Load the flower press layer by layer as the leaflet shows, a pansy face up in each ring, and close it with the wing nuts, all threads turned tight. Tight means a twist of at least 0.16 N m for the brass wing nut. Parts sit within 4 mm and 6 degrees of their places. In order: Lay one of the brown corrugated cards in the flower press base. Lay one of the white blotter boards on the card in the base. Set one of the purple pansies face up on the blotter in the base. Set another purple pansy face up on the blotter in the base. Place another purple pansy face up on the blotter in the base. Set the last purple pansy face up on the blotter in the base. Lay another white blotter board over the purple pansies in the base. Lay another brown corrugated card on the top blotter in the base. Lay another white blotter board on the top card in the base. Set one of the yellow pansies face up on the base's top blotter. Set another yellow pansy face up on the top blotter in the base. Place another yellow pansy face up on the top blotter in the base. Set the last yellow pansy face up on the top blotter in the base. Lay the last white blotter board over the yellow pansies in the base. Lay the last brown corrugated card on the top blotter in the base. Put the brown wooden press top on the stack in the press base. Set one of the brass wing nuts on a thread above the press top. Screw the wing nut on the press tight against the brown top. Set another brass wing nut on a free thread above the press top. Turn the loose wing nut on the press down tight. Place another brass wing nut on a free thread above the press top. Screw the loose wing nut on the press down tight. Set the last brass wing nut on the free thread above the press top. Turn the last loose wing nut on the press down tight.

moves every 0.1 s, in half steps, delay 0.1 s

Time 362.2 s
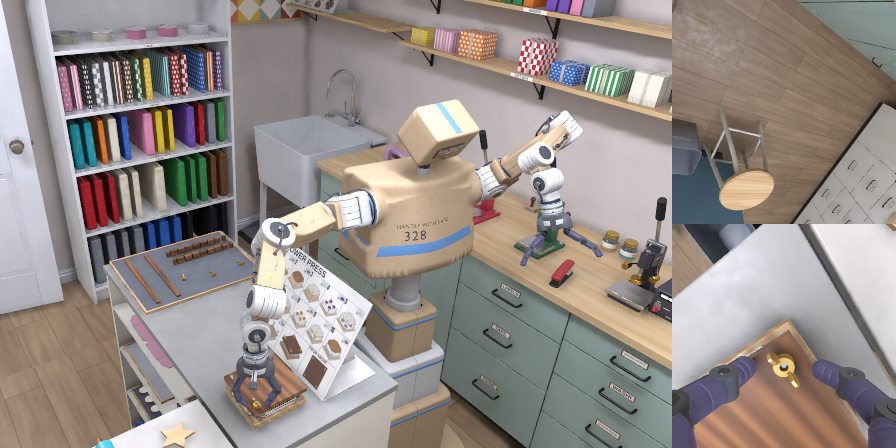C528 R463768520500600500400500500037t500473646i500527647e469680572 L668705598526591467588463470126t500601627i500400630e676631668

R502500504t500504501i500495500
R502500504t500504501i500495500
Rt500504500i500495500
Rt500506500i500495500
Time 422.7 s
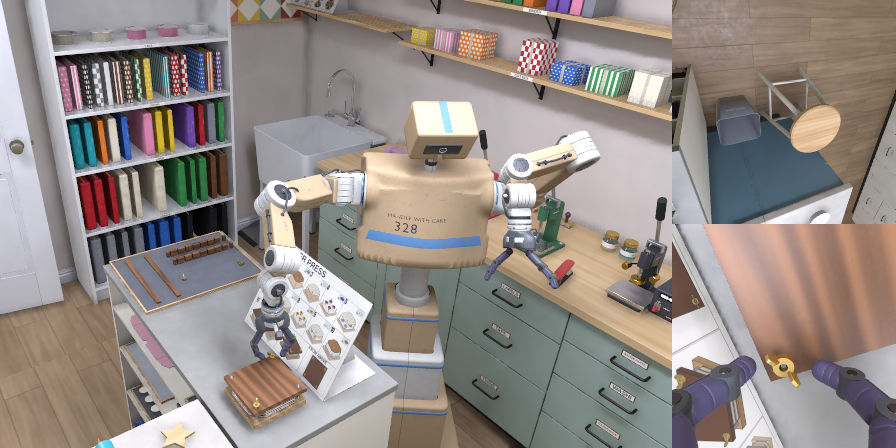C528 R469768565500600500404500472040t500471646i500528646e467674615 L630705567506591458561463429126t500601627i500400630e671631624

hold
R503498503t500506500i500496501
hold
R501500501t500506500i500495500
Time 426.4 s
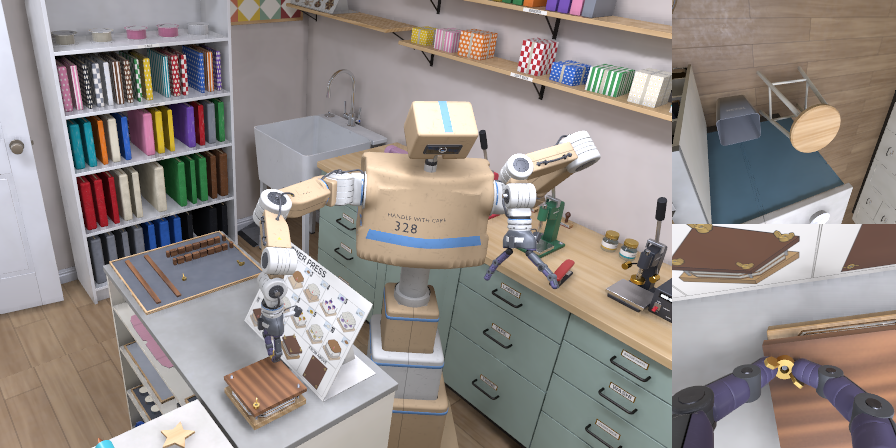C528 R469769565500600500525500403009t500487646i500513646e465681616 L630705567506591458561464429126t500601627i500400630e671631624

R501496501499618501500e506494497
R503494503499618501500
R501494501500618500500
R501496501500610500500
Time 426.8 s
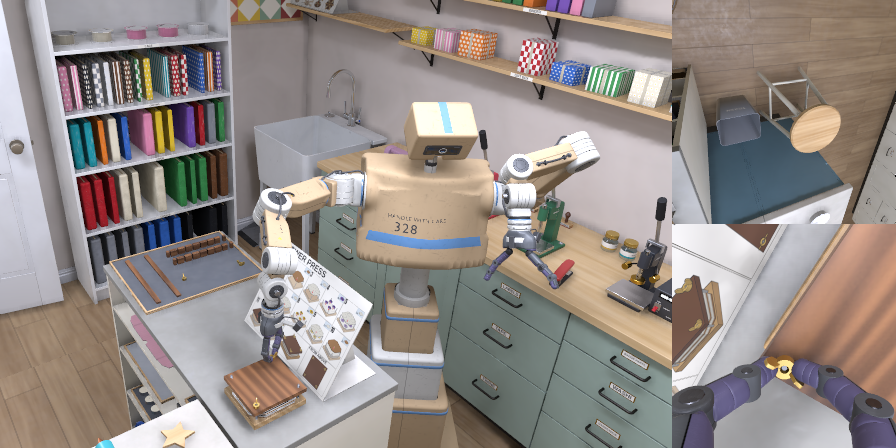C528 R469769565500600500452500412009t500487646i500513646e464681616 L630705567506591458561464429126t500601627i500400630e671631624

R501496501500570500500
hold
R503494503499504501500
hold
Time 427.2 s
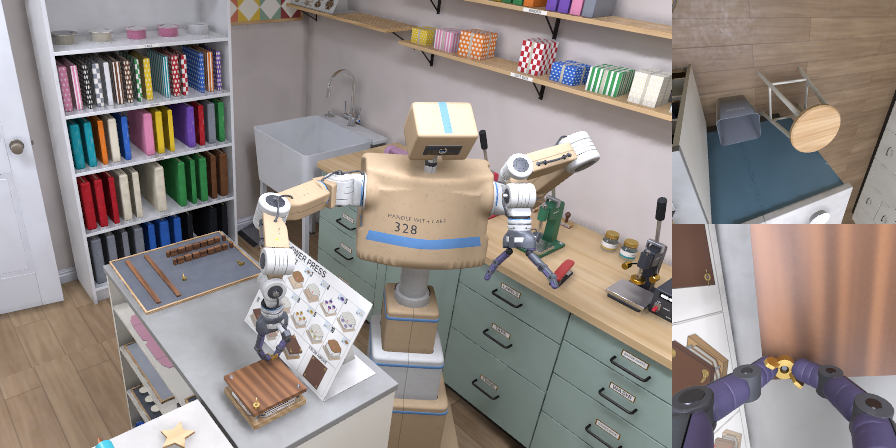C528 R469769565501600500415501448009t500487646i500513646e464683616 L630705567506591458561463429126t500601627i500400630e671631624

hold
Rt500514494i500481491
Rt500505498i500493497
Rt500499500i500501500
Rt500497500i500503500
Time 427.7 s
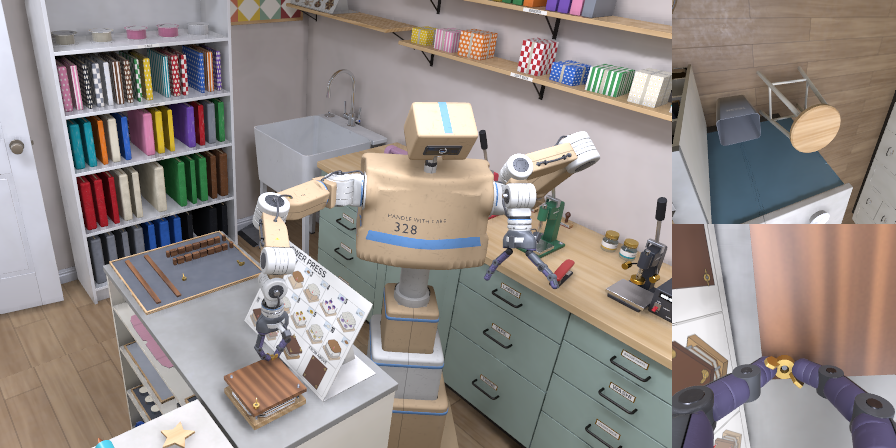C528 R469769565500600500415500448011t500486646i500514646e464683616 L630705567506591458561463429126t500601627i500400630e671631624

R501496501t500495500i500505500
Rt500485499i500515499
Rt500484499i500513500
Rt500489499i500509500
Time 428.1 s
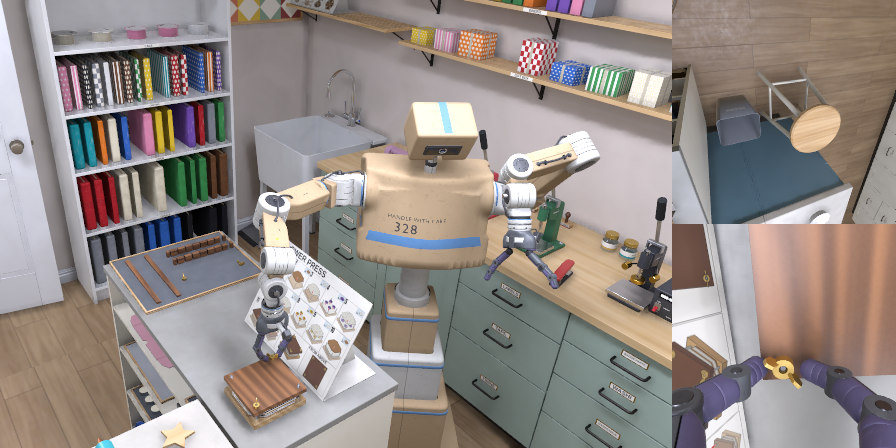C528 R469768565500600500415500448036t500473646i500525646e464683616 L630705567506591458561464429126t500601627i500400630e671631624

Rt500498500
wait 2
Rt500501500
R503496503500492500500
R503494503500450500500
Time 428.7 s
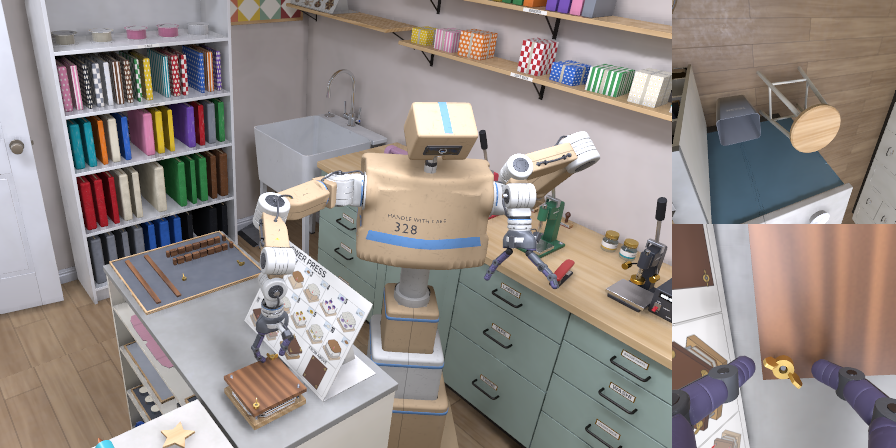C528 R469768565500600500415500447041t500471646i500528646e464683616 L630705567506591458561463429126t500601627i500400630e671631624

R503492503500406500500e508482494
R502492504500384500500e507480496
R502492504500380500500e507484496
R503496503500380500500e513484493
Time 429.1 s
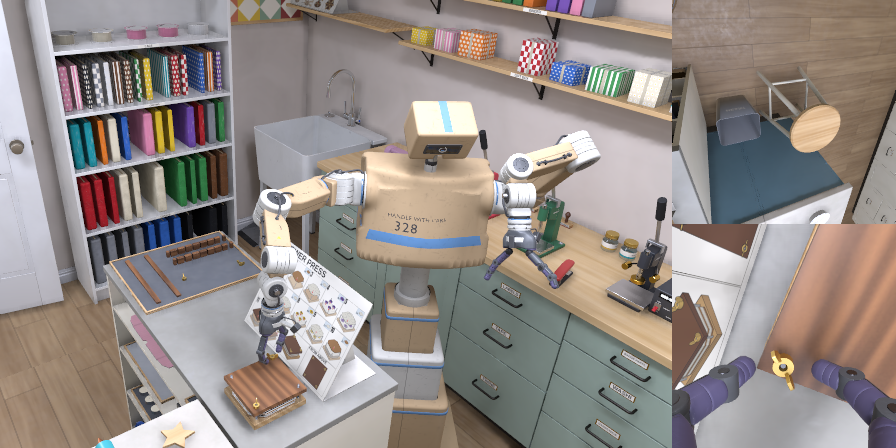C528 R469768565500600500457500410040t500471646i500528646e465680616 L630705567506591458561463429126t500601627i500400630e671631624

R503496500500380500500
R503496503500382500500
R502496504500388500500
R502496504500390500500e508496494
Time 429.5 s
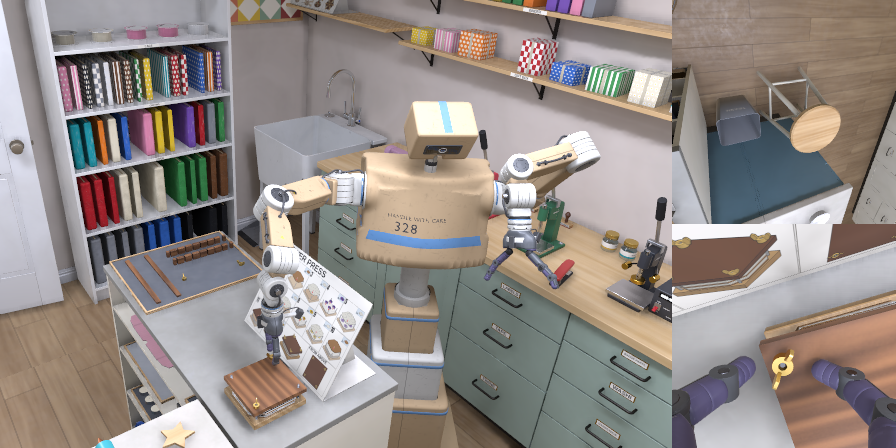C528 R469768565500600500550500413040t500471646i500528646e466676616 L630705567506591458561464429126t500601627i500400630e671631624

R502496504500390500500e504504496
R503496503500390500500
R503498503500388500500e506504494
R503496503500392500500
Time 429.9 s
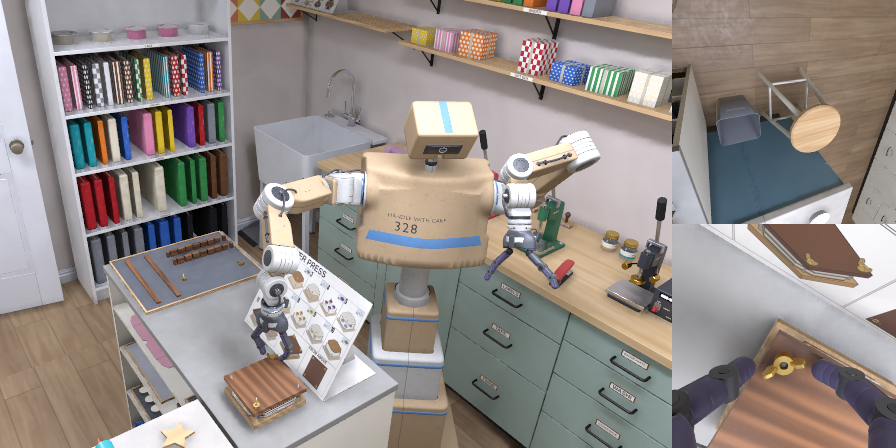C528 R469768565500600500597500477040t500471646i500528646e466676616 L630705567506591458561463429126t500601627i500400630e671631624

R503496503500392500500e504504496
R503496503500388500500
R502498504500388500500e504506496
R501496501499392501500
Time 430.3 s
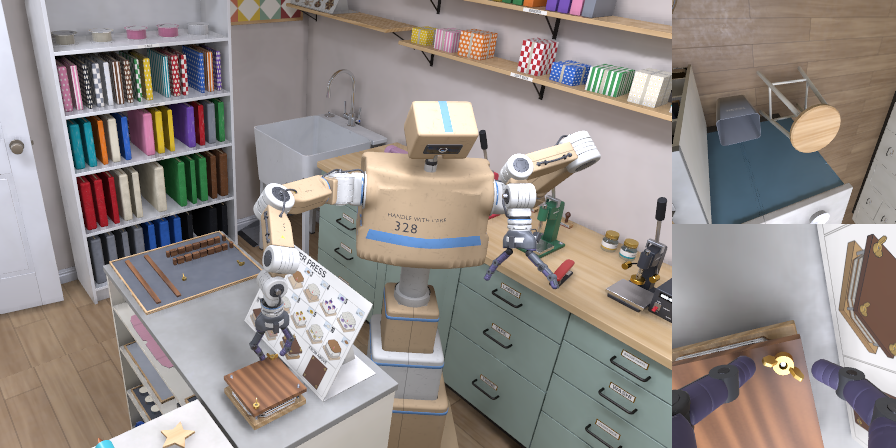C528 R469768565500600501589499545040t500471646i500528646e466676615 L630705567506591458561463429126t500601627i500400630e672631624

R500496503499390501500e503504497
R503496503500390500500
R503496503500390500500e504504496
R503496503500390500500e503504497
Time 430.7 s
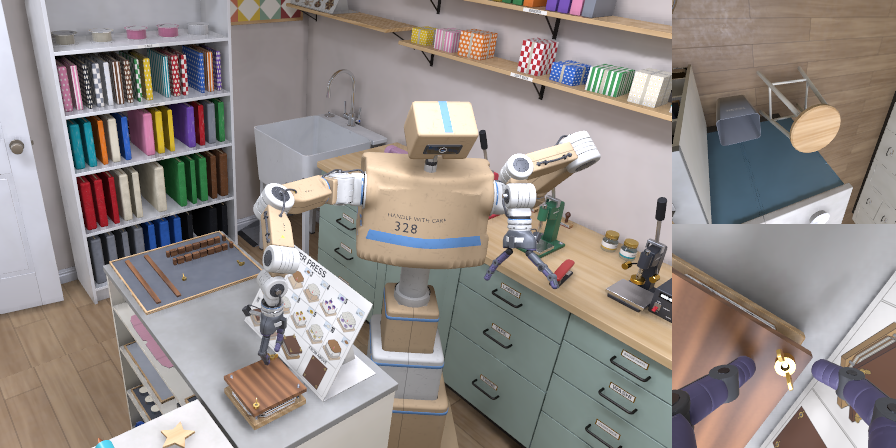C528 R469768565500600500530500595040t500471646i500528646e466676615 L630705567506591458561463429126t500601627i500400630e671631624

R502496504500400500500
R502496504500434500500
R503496503500474500500
hold
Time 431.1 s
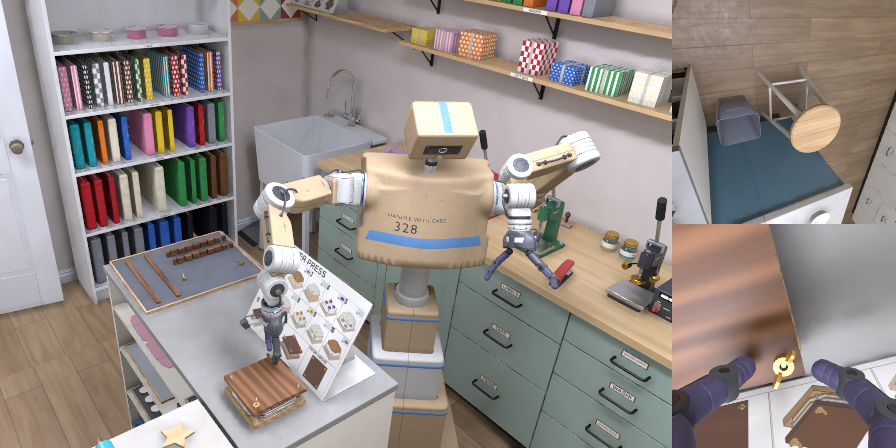C528 R469768565500600500462500593040t500471646i500528646e466675615 L630705567506591458561463429126t500601627i500400630e671631624

hold
R503498503t500505500i500496500
R503500503
Ri500495500
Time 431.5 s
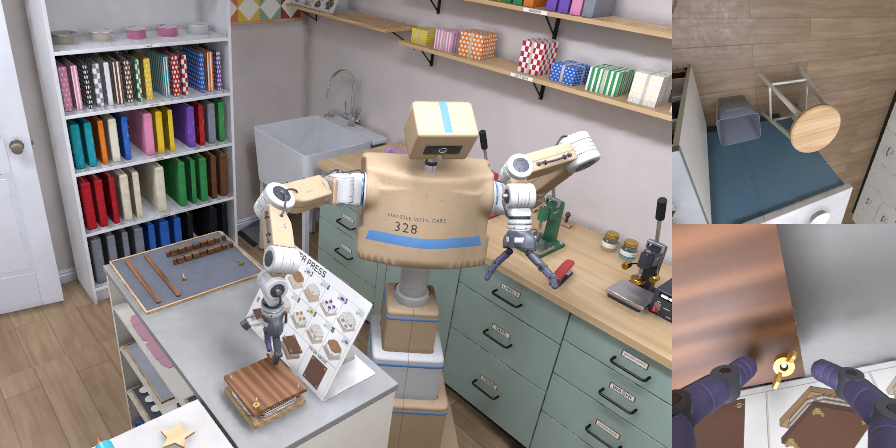C528 R469768565500600501462499592035t500475646i500526646e466676615 L630705567506591458561463429126t500601627i500400630e671631624

R501500501t500504500i500496500
Rt500504500i500496500
Rt500504500i500496500
Rt500504500i500496500
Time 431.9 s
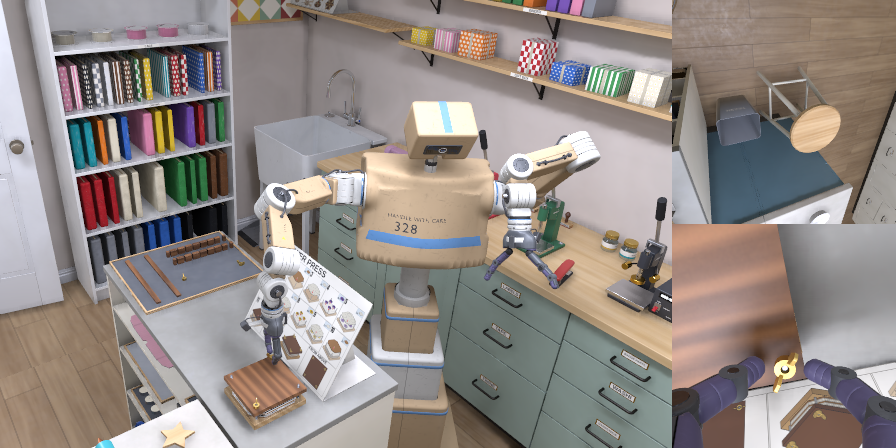C528 R469768565500600500462500592026t500479646i500522646e466676615 L630705567506591458561463429126t500601627i500400630e671631624

Rt500504500i500496500
Rt500504500i500496500
Rt500504500i500496500
Rt500504500i500496500
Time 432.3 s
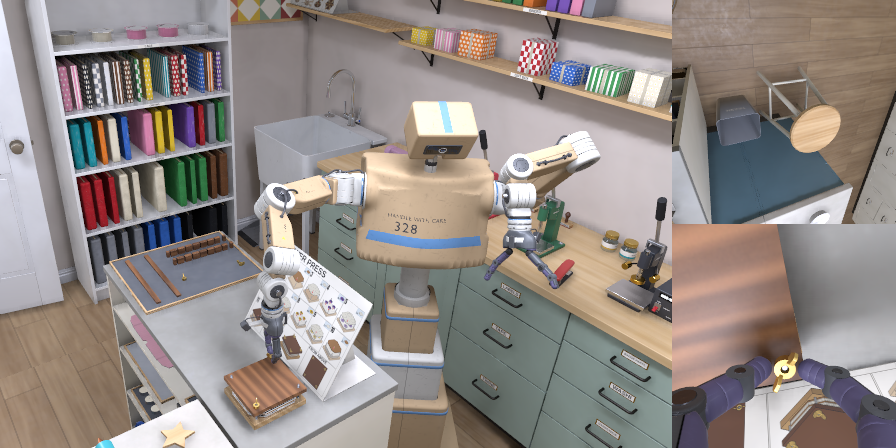C528 R469768565500600500462500593016t500484646i500517646e466676615 L630705567506591458561463429126t500601627i500400630e671631624

Rt500504500i500501500
Rt500504500
R502498504499506501500t500503499i500495499
R502498504499546501500t500509496i500484494
R502496504500588500500t500514492i500476489
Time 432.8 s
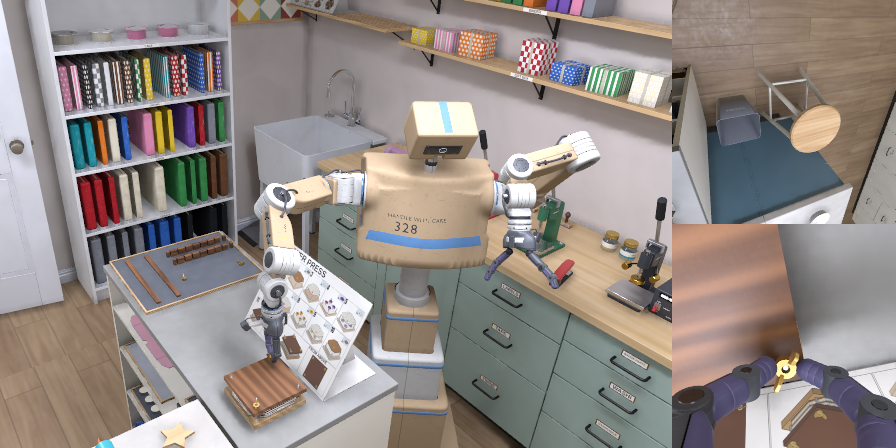C528 R469768565500600500463500593013t500487646i500516646e466676615 L630705567506591458561464429126t500601627i500400630e671631624

R502496504500608500500t500516492i500477489
R503496503500612500500t500516492i500477489
R503496503500612500500
R503496503500612500500e506510494
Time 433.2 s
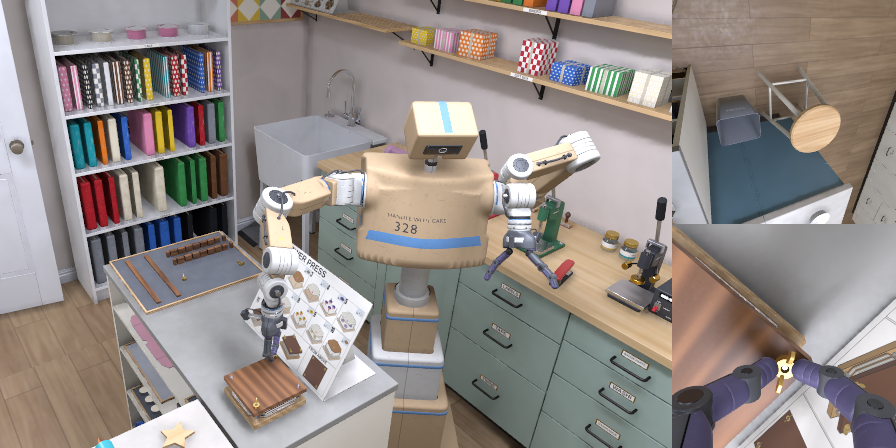C528 R469768565500600500534500594009t500488645i500513646e465679616 L630705567506591458561463429126t500601627i500400630e671631624

R503496503500614500500
R503498503500614500500e504500496
R503498503500614500500
R503496503500614500500e504502496
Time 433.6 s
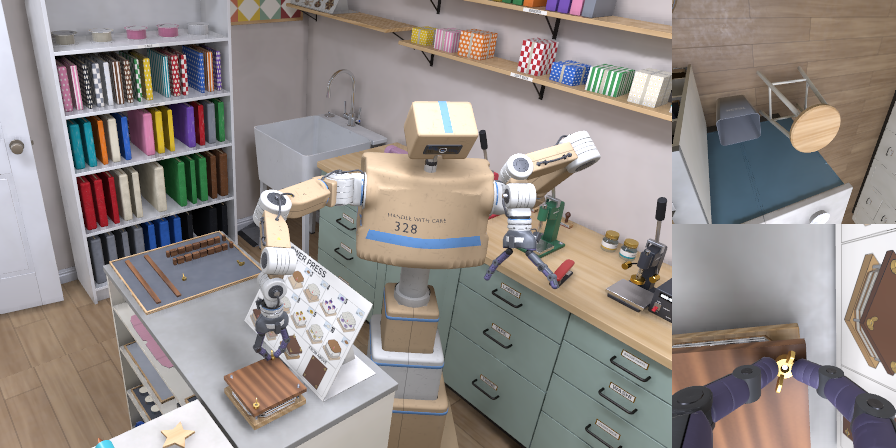C528 R469769565500600500592500540009t500488645i500513646e465681616 L630705567506591458561463429126t500601627i500400630e672631624

R503496503500614500500e504502496
R503496503500612500500e504500496
R503498503500612500500e511498494
R503498503500614500500
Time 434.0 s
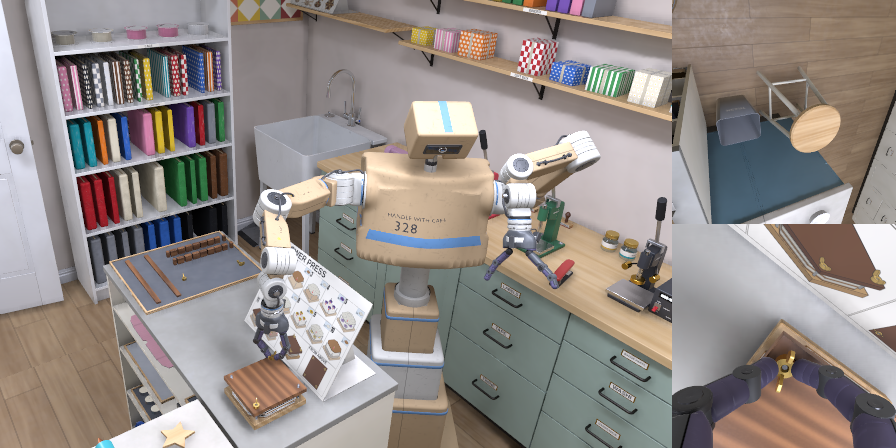C528 R469768565500600500587500450008t500488645i500513645e465680616 L630705567506591458561463429126t500601627i500400630e671631624

R503496503500612500500e503500497
R503496503500614500500
R501498501500614500500e504500496
R501498501500612500500
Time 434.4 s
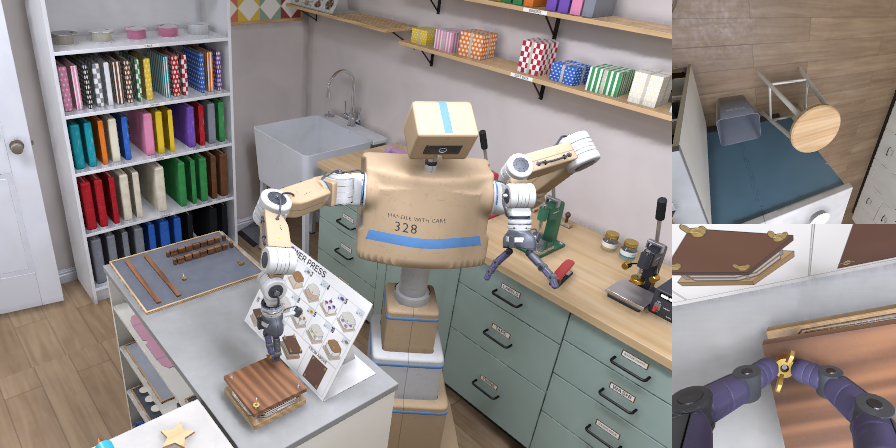C528 R469768565500600500532500405008t500488645i500512645e465681616 L630705567506591458561463429126t500601627i500400630e671631624

R503500503500614500500t500511496i500485494e503500497
R502504504500614500500t500504499i500492497
R503504506500614500500t500505498i500490496
R503504506500604500500t500506498i500489495
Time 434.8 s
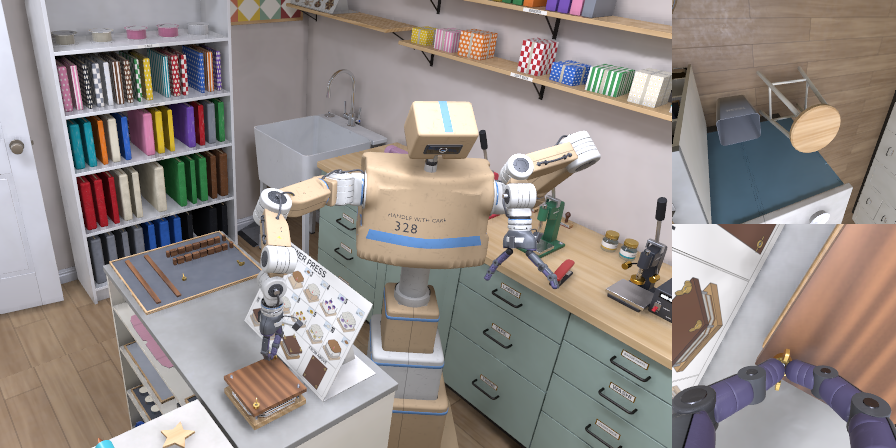C528 R469768565500600500451500413000t500492643i500509644e465681616 L630705567506591458561464429126t500601627i500400630e671631624

R502504504500566500500t500506497i500487494
R503504503500526500500
Rt500508496i500485493
Rt500509496i500484492
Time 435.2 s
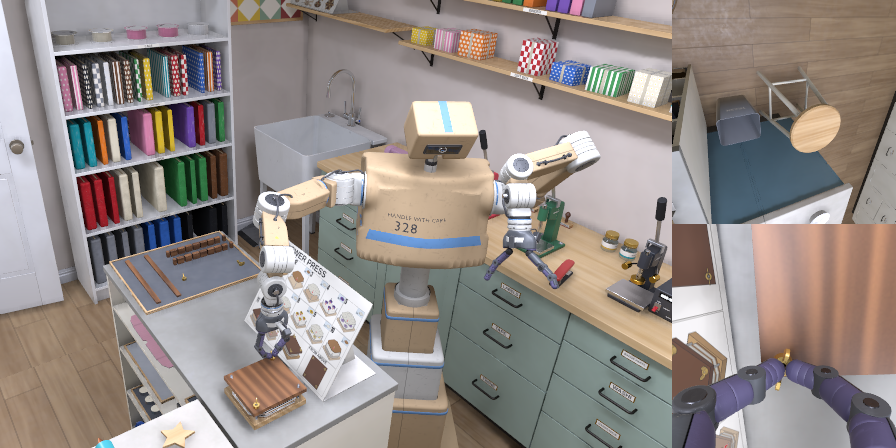C528 R469768565500600499415500447000t500492643i500509644e464683616 L630705567506591458561464429126t500601627i500400630e671631624

R501498501500500500500t500510495i500483491
Ri500481491
hold
hold
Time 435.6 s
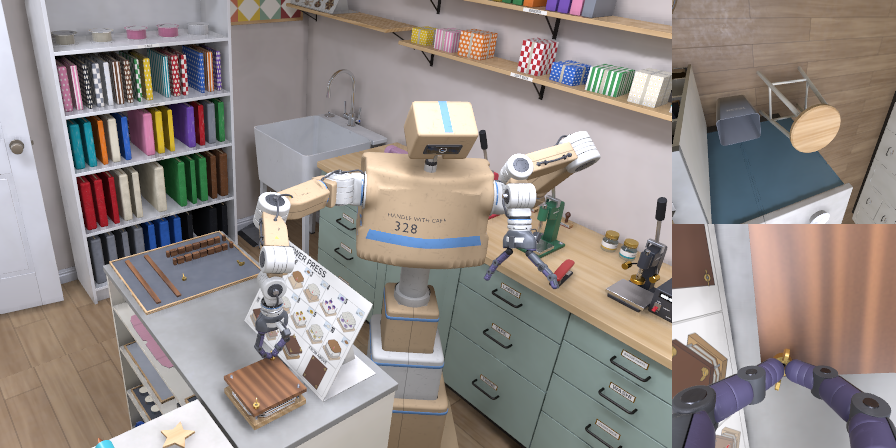C528 R469767565500600500415500447000t500492644i500508644e464683616 L630705567506591458561463429126t500601627i500400630e671631624

R503496503500500500500
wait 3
Rt500511494i500482490
R503500503t500508496i500486492
R504504504500498500500t500496500i500500498
Rt500484502i500515502
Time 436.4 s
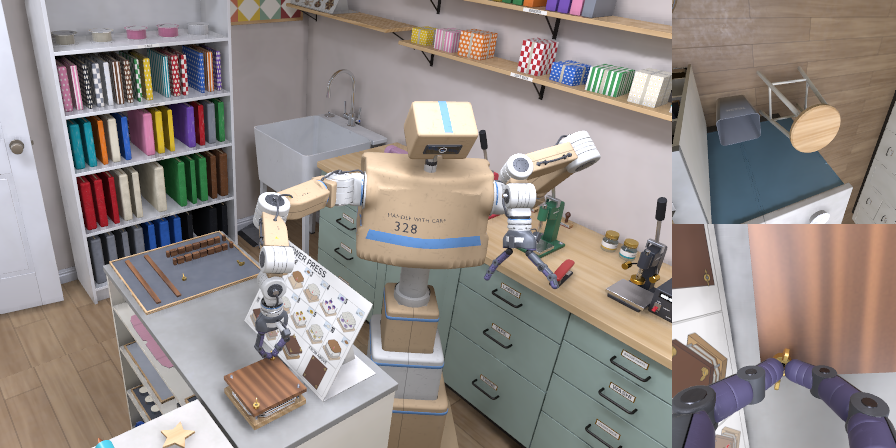C528 R469767565500600500415500447000t500491644i500508644e464683616 L630705567506591458561463429126t500601627i500400630e672631624

R504504504t500480503i500519503
Rt500477504i500522503
Rt500489501i500511501
Rt500497500i500504500
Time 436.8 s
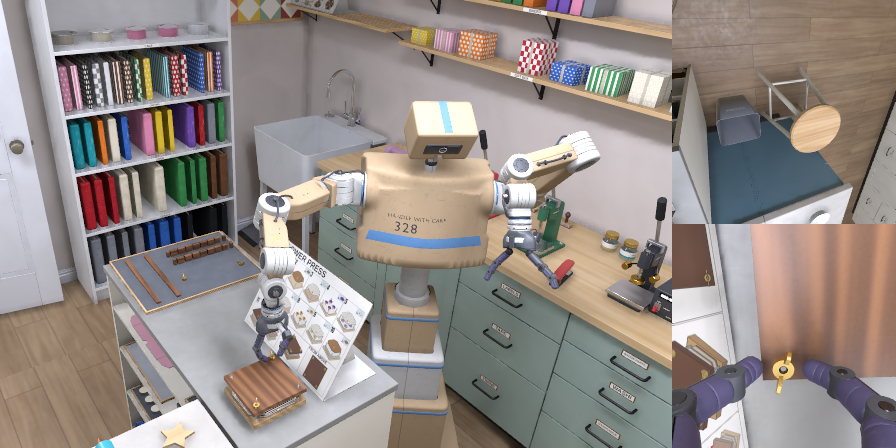C528 R469769565500600500415500447034t500473646i500524647e464683616 L630705567506591458561464429126t500601627i500400630e671631624

Rt500502500
R502496504500486500500e504490496
R502494504500464500500
R501492501500450500500
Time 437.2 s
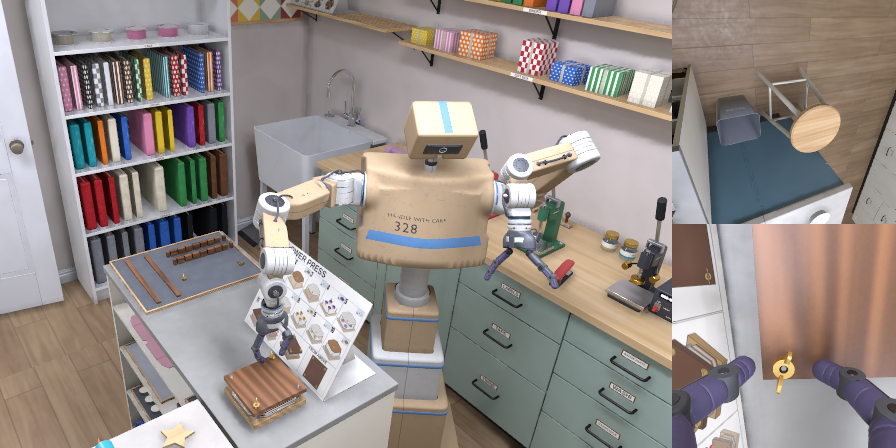C528 R469768565500600500420500441041t500471646i500529647e464682616 L630705567506591458561463429126t500601627i500400630e672631624

R503492503500446500500
R503492503500446500500
R503494503500444500500
R503498503500430500500e508488494
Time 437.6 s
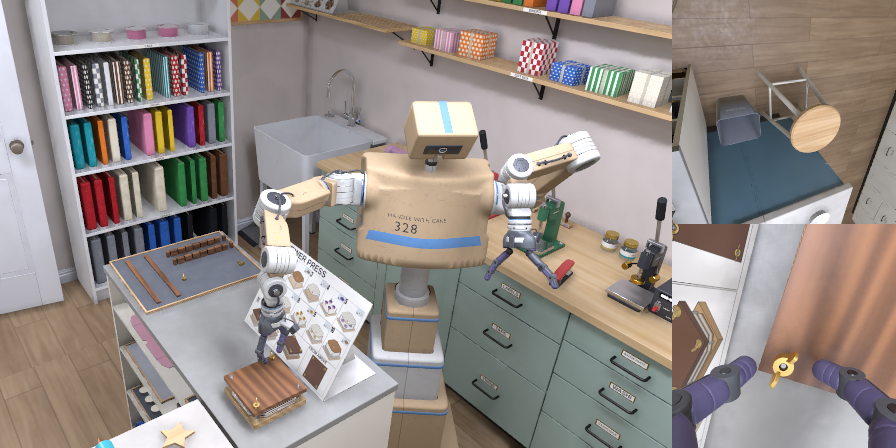C528 R469768565500600500449500414040t500472646i500529647e465680616 L630705567506591458561463429126t500601627i500400630e671631624

R503498503500408500500
R503496503500394500500
R503496503500388500500
R500496503500388500500
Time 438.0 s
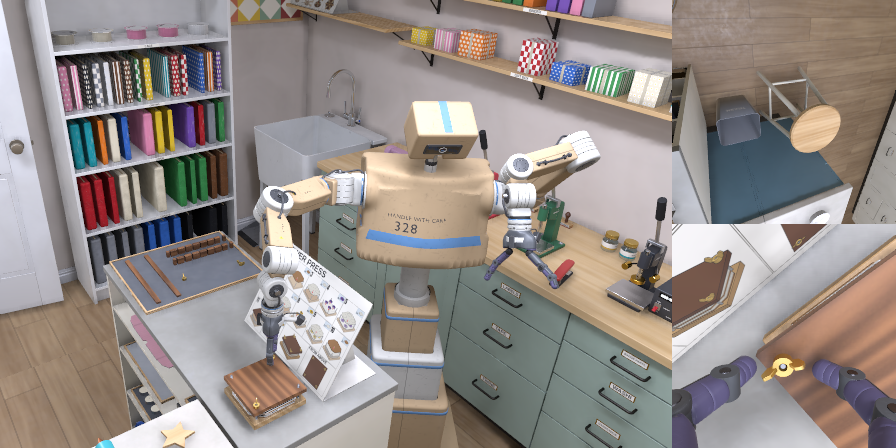C528 R469768565500600501514501401040t500472646i500529647e466677615 L630705567506591458561463429126t500601627i500400630e671631624

R500496503500388500500
R503496503500390500500e503502497
R503496503500388500500
R502496504500388500500e504506496
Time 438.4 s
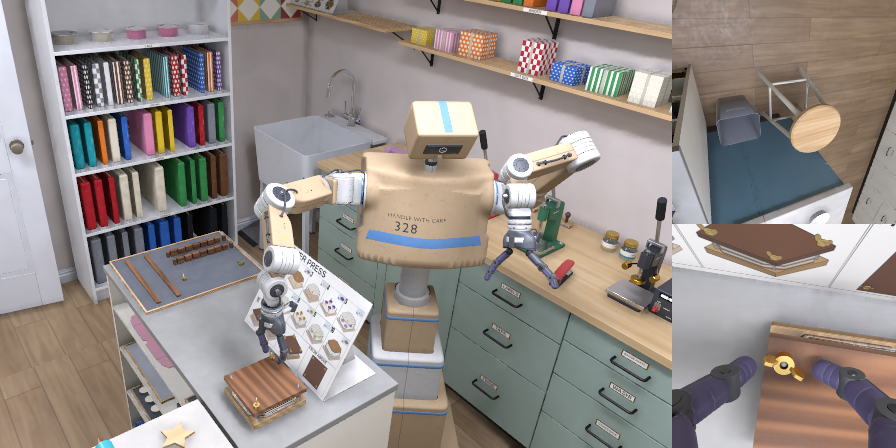C528 R469768565500600501576500435040t500472646i500529647e466676615 L630705567506591458561463429126t500601627i500400630e671631624

R503496503500386500500
R502498504500388500500e504504496
R503496503500390500500
R503496503500388500500e503504497
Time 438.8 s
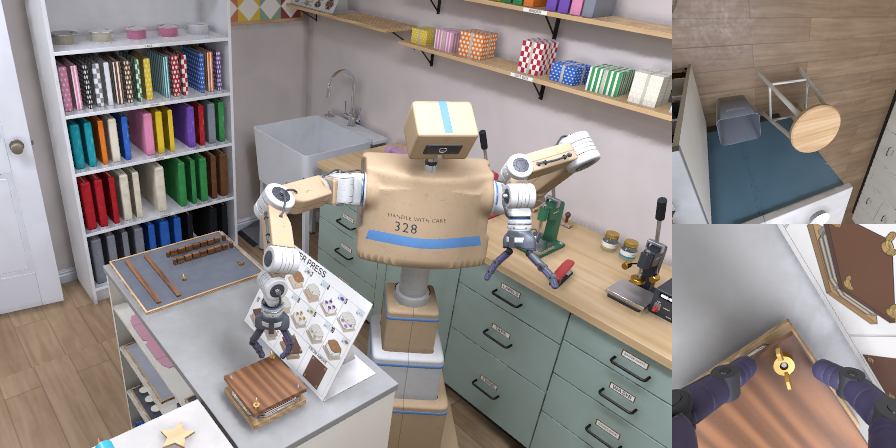C528 R469768565500600500599500511040t500472646i500529647e466676615 L630705567506591458561463429126t500601627i500400630e671631624

R503496503500388500500
R502498504500386500500e503502497
R503496503499388501500
R501496501499386501500e501502499
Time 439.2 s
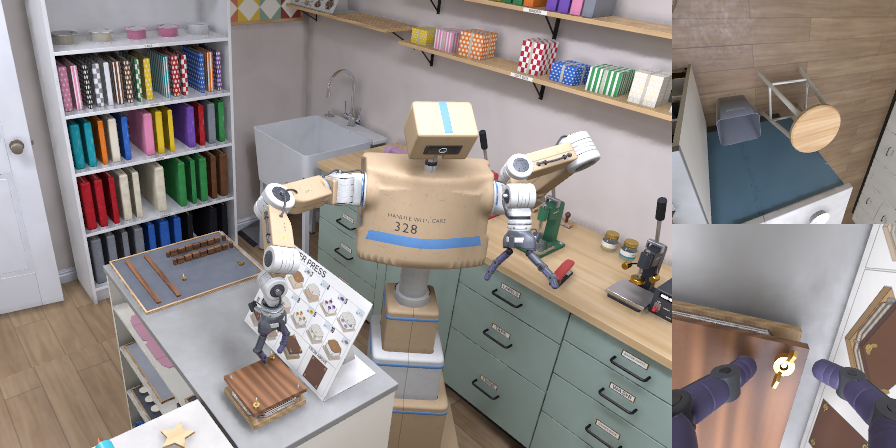C528 R469768565500600500560500580040t500472646i500529647e466676615 L630705567506591458561463429126t500601627i500400630e671631624

R501496501500388500500e504506496
R502496504500386500500e504506496
R503496503500390500500
R503496503500390500500e504504496
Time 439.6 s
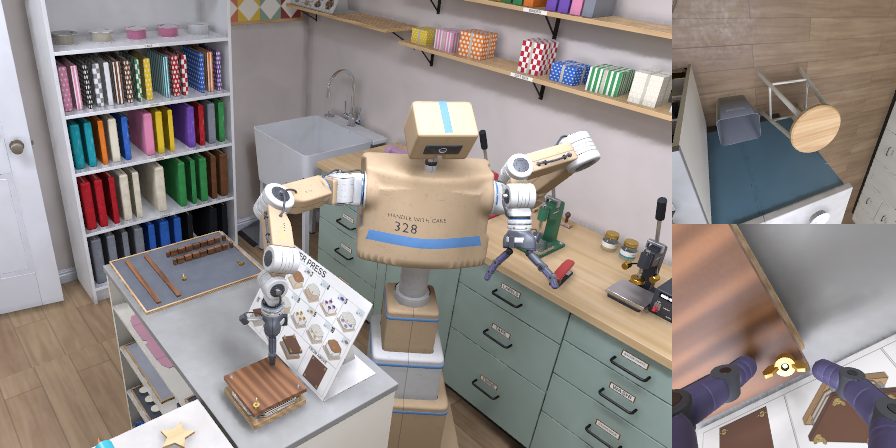C528 R469768565500600500480500598040t500472646i500529647e466676616 L630705567506591458561464429126t500601627i500400630e671631624

R503496503500388500500
R502498504500416500500e504504496
R501496501500460500500
R501496501
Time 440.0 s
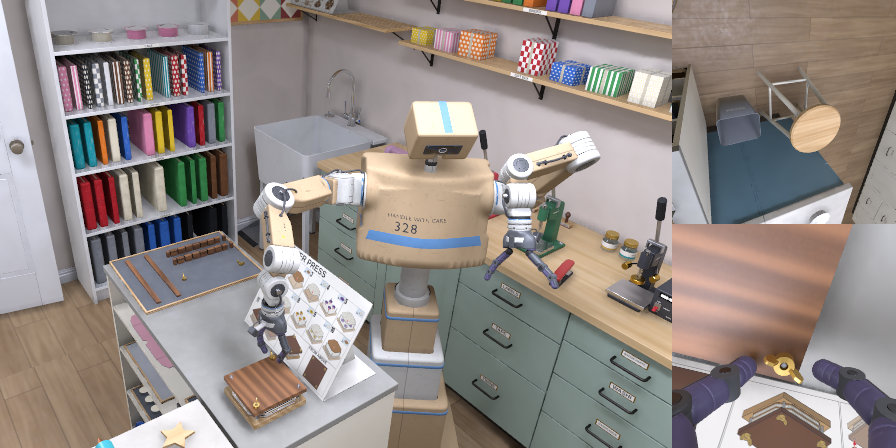C528 R469768565500600500420500559040t500472646i500529647e466676616 L630705567506591458561463429126t500601627i500400630e671631624

hold
R502496504500500500500t500502500i500499500
R502498504t500505500i500495500
R502500504t500505500
Rt500505500i500495500
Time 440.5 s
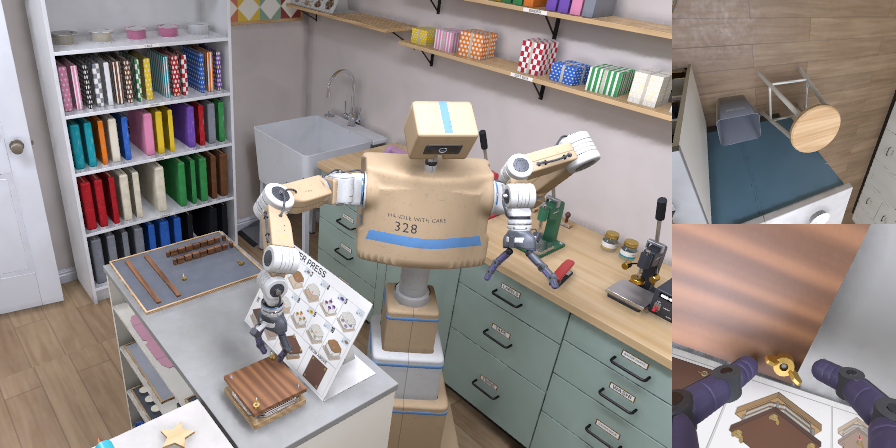C528 R469768565500600500417500555037t500474646i500528647e466676616 L630705567506591458561463429126t500601627i500400630e671631624

R503500503t500505500i500495500
Rt500505500i500495500
R503498503t500505500i500495500
Rt500505500i500495500
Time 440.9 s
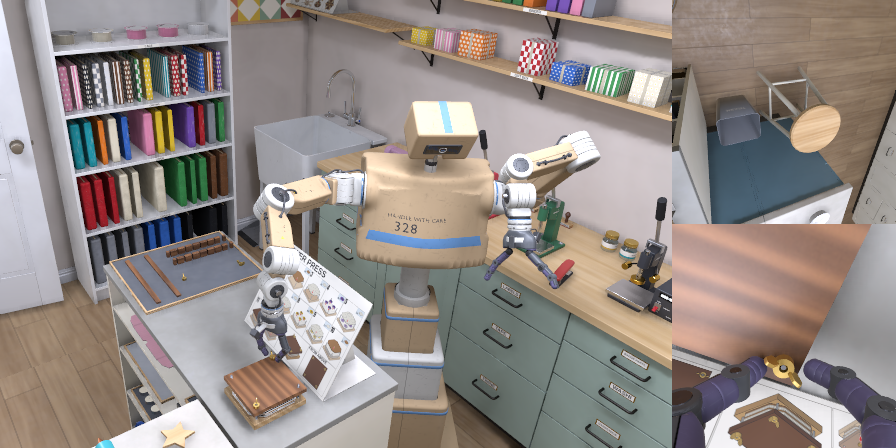C528 R469768565500600500417500556025t500480646i500521647e466676616 L630705567506591458561463429126t500601627i500400630e671631624

Rt500505500i500495500
Rt500505500i500495500
Rt500501500i500495500
Ri500495500
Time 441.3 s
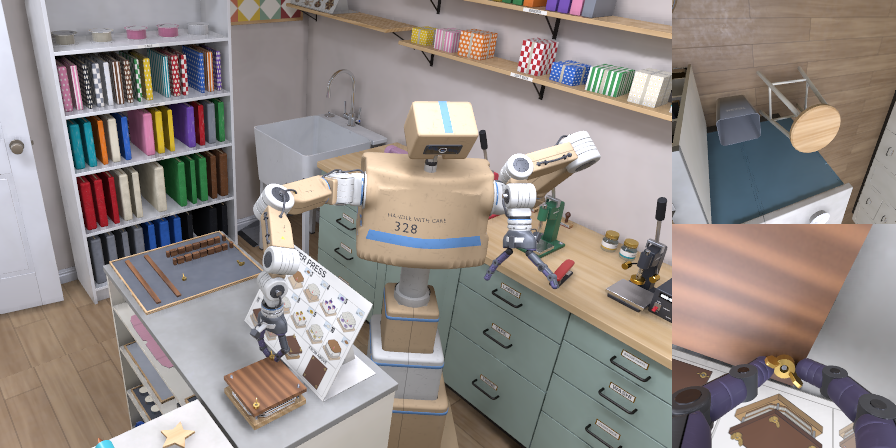C528 R469768565500600500417500555014t500485647i500516647e466676616 L630705567506591458561463429126t500601627i500400630e671631624

Rt500506498i500493498
R502498504500528500500t500513495i500485493
R503498503500570500500t500519491i500477488
R502498504500600500500t500519491i500476487
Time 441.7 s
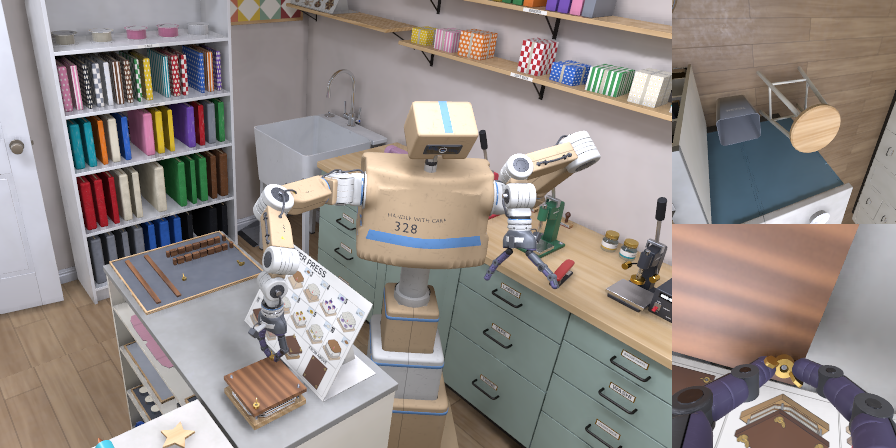C528 R469769565500600500426500567011t500486646i500513647e466677616 L630705567506591458561463429126t500601627i500400630e671631624

R502496504499608501500
R502496504499612501500i500476488
R502496504500610500500e504510496
R502496504500608500500
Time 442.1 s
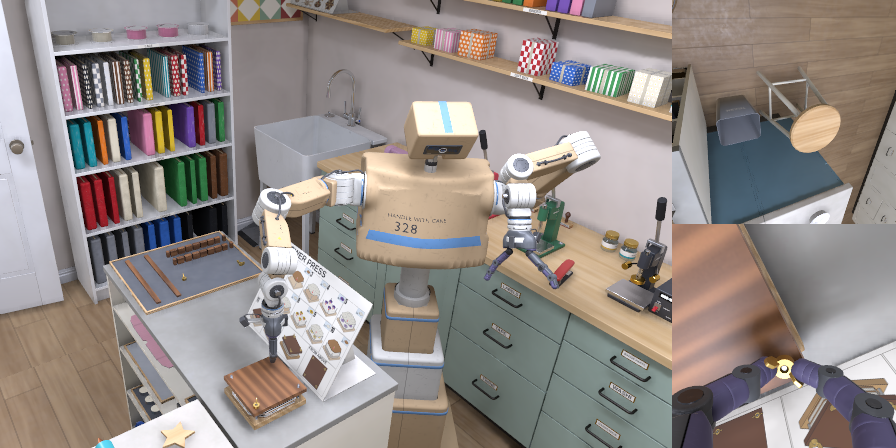C528 R469769565500600500505500600009t500487646i500513646e464681616 L630705567506591458561463429126t500601627i500400630e672631624

R503496503500608500500e510500493
R503496503500608500500
R503496503500610500500e510496493
R502496504500610500500
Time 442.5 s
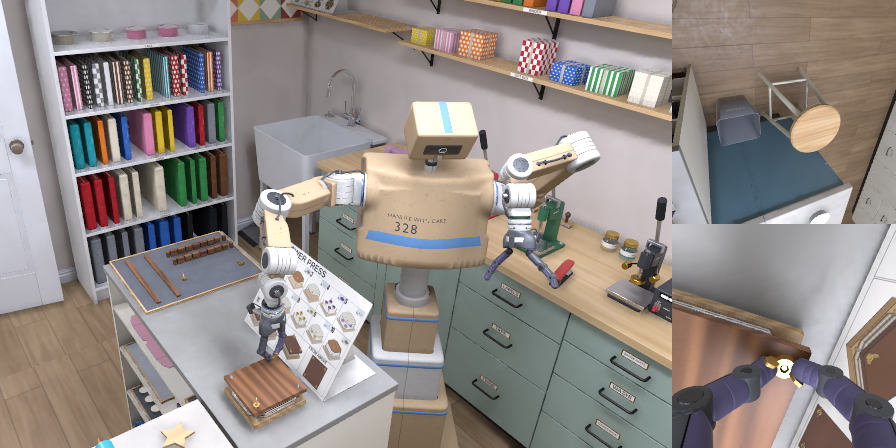C528 R469769565500600500575500567009t500487646i500513646e464681616 L630705567506591458561463429126t500601627i500400630e671631624

R503496503500610500500e506502494
R503496503500592500500
R503496503500566500500
R503496503500548500500e508496494
